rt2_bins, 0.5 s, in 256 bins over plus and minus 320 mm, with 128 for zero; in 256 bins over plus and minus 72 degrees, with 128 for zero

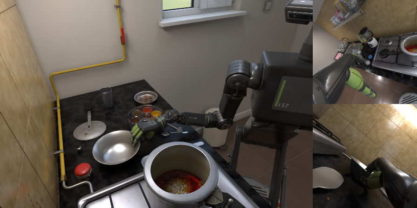R 275 -608 46, 58 -45 -68, 55 -40 73, 0, tips 16 43 122, 19 57 125, 5 53 124, -12 55 121, -28 59 109. L 360 -16 568, 0 0 -100, -100 0 0, 96, tips 15 12 123, 21 -106 124, 4 -106 125, -13 -107 122, -28 -104 102. Camera 832 -281 678, -78 -31 -55, -34 94 -4

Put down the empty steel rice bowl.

0 129 128 128 128 128 128 255 128 128 128 128 128 128 128 128 128 128 128 128 128 128 128 128 128 128 128 128 128 0 128 128 128 128 128 128 128 128 128 128 128 128 128 128 128
